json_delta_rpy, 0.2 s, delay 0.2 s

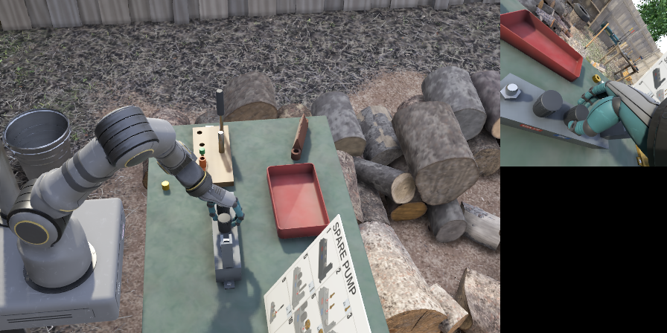R 410 163 85, 0 0 -100, 95 -33 0, 34, tips 13 16 104, 20 63 106, 6 62 105. Base. Camera 389 -839 1194, 6 73 -68, 100 -9 -1

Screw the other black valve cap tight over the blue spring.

{"arm": {"position": {"x": 0.2, "y": 0.3, "z": 0.4}, "rotation": {"roll": -0.1, "pitch": 0.1, "yaw": 0.4}}}
